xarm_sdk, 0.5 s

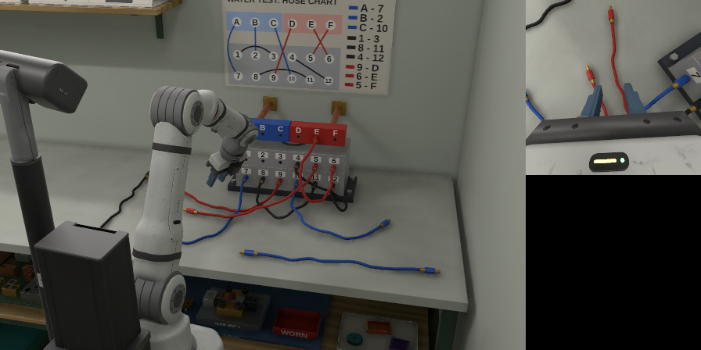R 593 84 960, 21 48 -85, 92 -39 0, 36. Base. Camera -847 -580 1739, 85 30 -44, 33 -94 -1
arm.set_servo_cartesian([593.4, 83.6, 960.3, 179.9, -31.9, 66.8])
arm.set_gripper_position(275)
base.move(0.0, 0.0, 0.0)

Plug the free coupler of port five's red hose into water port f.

arm.set_servo_cartesian([560.1, 148.7, 892.4, 180.4, -32.1, 82.2])
